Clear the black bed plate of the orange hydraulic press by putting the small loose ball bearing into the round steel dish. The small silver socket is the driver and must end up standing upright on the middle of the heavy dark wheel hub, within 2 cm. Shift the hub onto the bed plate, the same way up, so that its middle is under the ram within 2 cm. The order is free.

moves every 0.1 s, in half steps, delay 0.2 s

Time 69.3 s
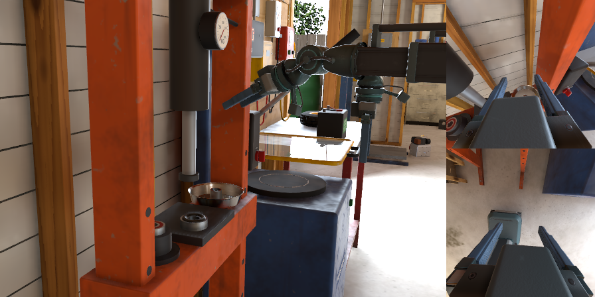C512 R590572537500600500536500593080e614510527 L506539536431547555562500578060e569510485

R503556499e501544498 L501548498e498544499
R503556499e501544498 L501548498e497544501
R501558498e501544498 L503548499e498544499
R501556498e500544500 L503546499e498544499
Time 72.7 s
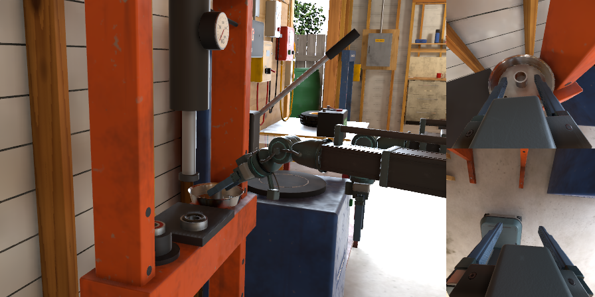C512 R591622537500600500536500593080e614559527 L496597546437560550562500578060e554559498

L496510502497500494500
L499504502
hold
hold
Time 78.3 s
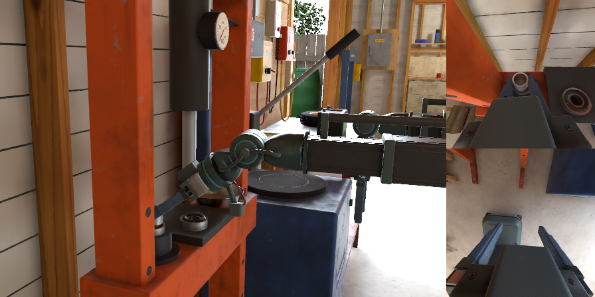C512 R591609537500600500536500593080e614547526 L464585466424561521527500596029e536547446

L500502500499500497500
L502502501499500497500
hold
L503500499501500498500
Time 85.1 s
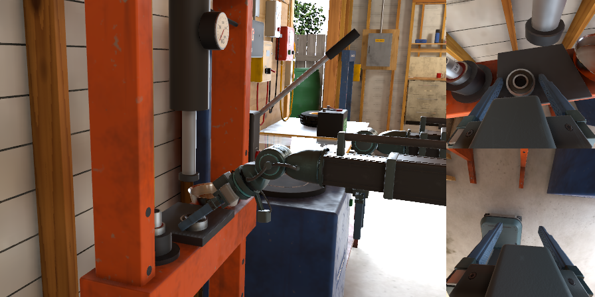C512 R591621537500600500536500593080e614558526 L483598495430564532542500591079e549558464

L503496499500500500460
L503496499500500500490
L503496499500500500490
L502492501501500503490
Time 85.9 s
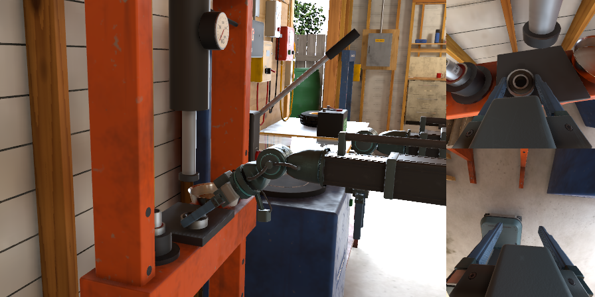C512 R591621537500600500536500593080e614558526 L483596496428561533542500591059e551558464

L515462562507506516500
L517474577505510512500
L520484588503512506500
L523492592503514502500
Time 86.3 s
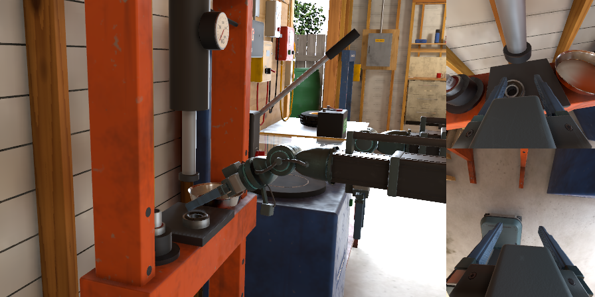C512 R591621537500600500536500593080e614558526 L485590508423550539546501589060e555558471

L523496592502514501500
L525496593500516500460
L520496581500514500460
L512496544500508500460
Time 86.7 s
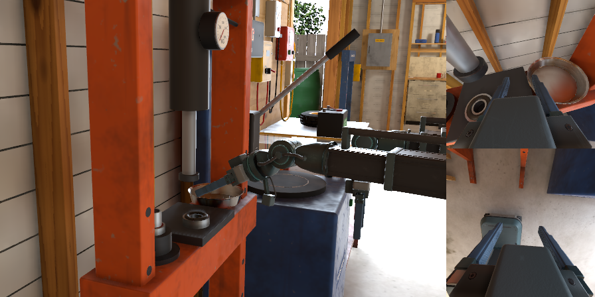C512 R591621537500600500536500593080e614558526 L490589528427549547554500584049e556558484

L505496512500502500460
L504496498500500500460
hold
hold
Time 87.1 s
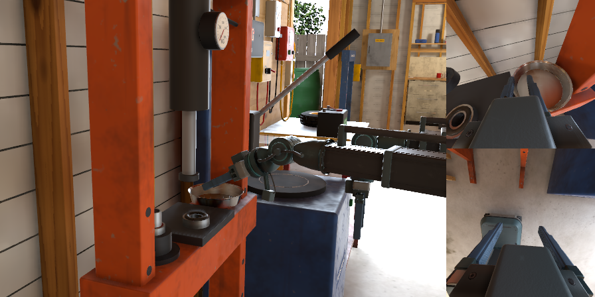C512 R591621537500600500536500593080e614558526 L491589534428549549557501582012e556558488

L502498489500498500540
L503498474501498498540
L505500452499496497540
L505502431499492497540
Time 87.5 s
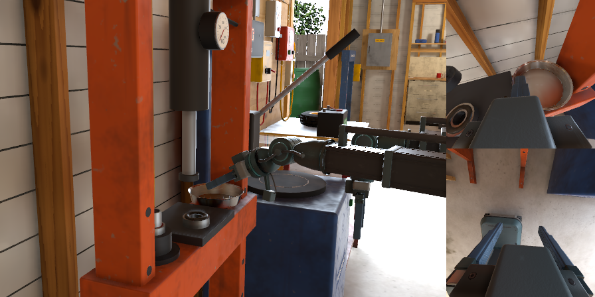C512 R591621537500600500536500593080e614558526 L492589532428550549556500583000e557558486

L510504415498490496540
L510504407498490496540
L510504404498490496540
L508506403498490496526
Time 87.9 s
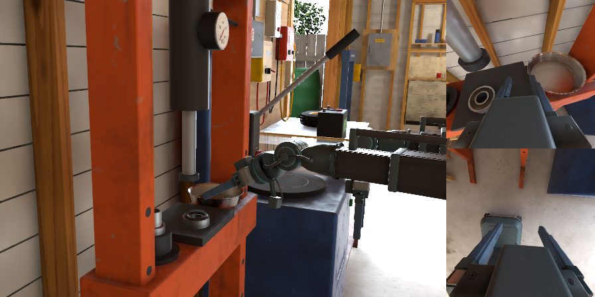C512 R591621537500600500536500593080e614558526 L493590515427552544551500586053e560558474

L509506413498490496500
L509504424498492496500
L507502444498494499500
L504500465498496499500
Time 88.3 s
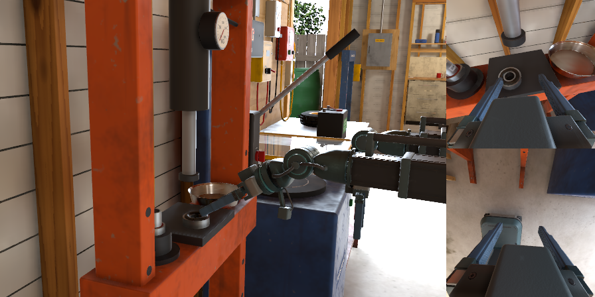C512 R591621537500600500536500593080e614558526 L494592497425554538545500589079e564558461

L502498485
L500498496500498500500
hold
hold
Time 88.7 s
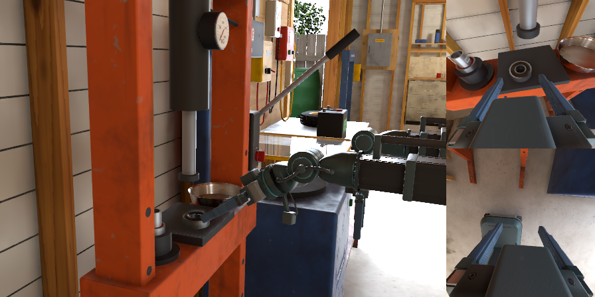C512 R591621537500600500536500593080e614558526 L495592492425555536544500590079e564558458

L496502502499500497500
L487508506499500495500
L474516513496500491500
L467520518494500490500
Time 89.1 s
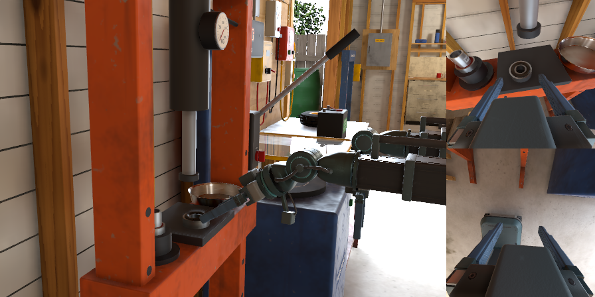C512 R591620537500600500536500593080e614558526 L493593493426557536543500590079e562558459

L467518518494500490500
L470512515495500493500
L478506510
L484502507499500497500
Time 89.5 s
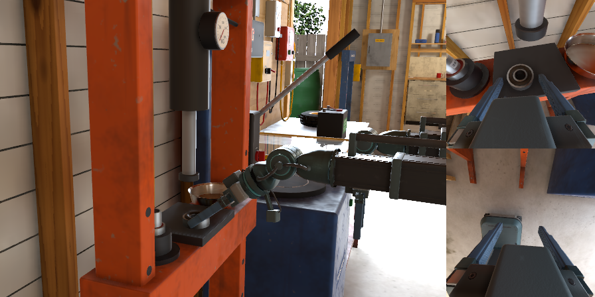C512 R591621537500600500536500593080e614558526 L486598497430563533543500590079e552558464

hold
L497498501
hold
hold
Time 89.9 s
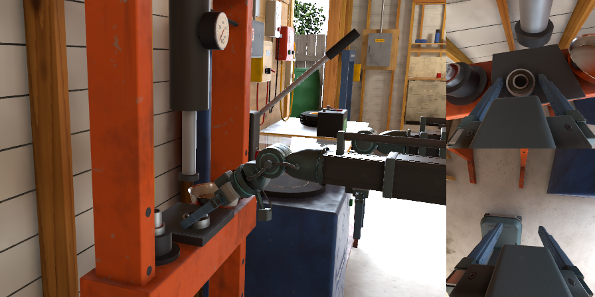C512 R591621537500600500536500593080e614558526 L483598498431564533543500590079e549558466

L503496499500500500460
L503496499500500500460
L503496499500500500460
hold
L503496499500500500460
L503496499500500500460
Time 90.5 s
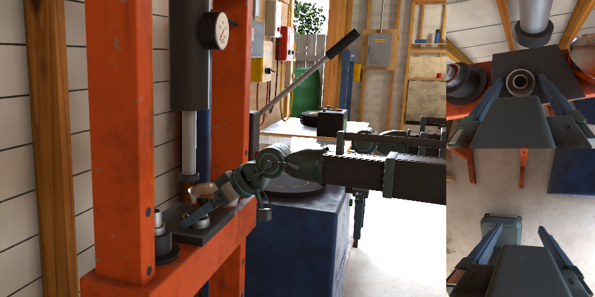C512 R591621537500600500536500593080e614558526 L484598498431564533543500590070e549558466

L503496499500500500490
L503496499500500500490
L502496501499500502490
L502490504501500505500
L503480511504500509500
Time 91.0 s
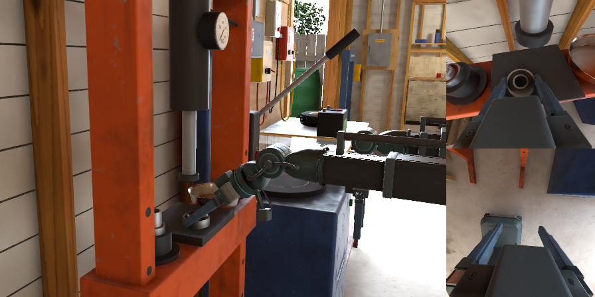C512 R591621537500600500536500593080e614558526 L484598498431564533543500590059e550558466

L507466523508502514500
L510458538510502519500
L514460559511506518500
L518468580508510514500
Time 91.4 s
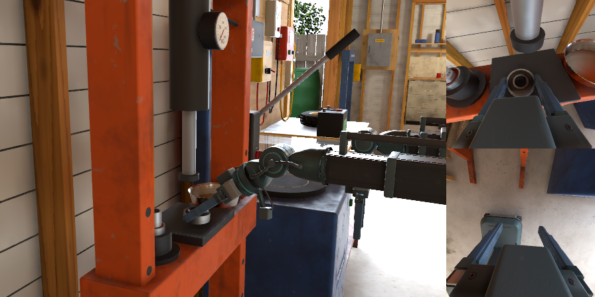C512 R591621537500600500536500593080e614558526 L484594502426557536544500590059e554558468

L520480593505514507500
L523488599502516504500
L525494600499516502500
L524496597500516500500
